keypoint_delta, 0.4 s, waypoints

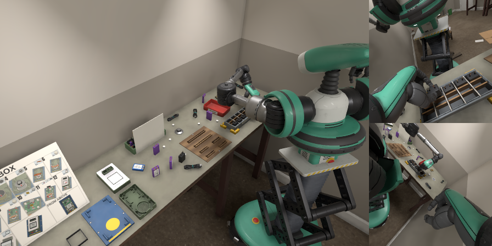R 864 642 1149, 0 100 1, -87 0 49, 3, tips 15 34 124, 16 60 125, 6 43 74, -10 40 66, -22 39 60. L 382 877 1259, -12 97 -20, -72 5 69, 7, tips 16 -31 124, 15 -61 125, 7 -46 63, -10 -43 56, -22 -42 51. Base. Camera 964, 0 62 78, 100 0 0

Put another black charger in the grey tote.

R500500500496500502504500498t500501500i500500500m500500500r500500500l500500500 L500510499505499496495500505t501484495i503517494m500501501r500500500l501500501 B500500500
